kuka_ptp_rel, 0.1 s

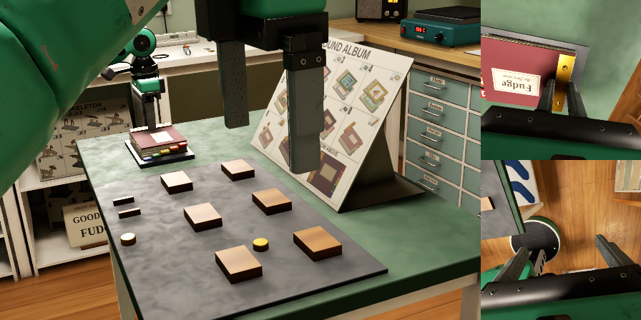R joints 170 51 -131 93 -45 115 -145, 411 -372 334, 0 0 -100, 0 -100 0, 110. L joints 135 72 -125 83 102 -99 6, 541 596 56, 0 0 -100, 3 100 0, 21. Torso joints 373. Camera 234 -752 474, 35 86 -36, 92 -40 -6

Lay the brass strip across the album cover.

L: PTP_REL {A1 -0.07, A2 -0.06, A3 0.02, A4 0.01, A5 0.03, A6 0.06, A7 0.07}
L: GRIP(0.0)
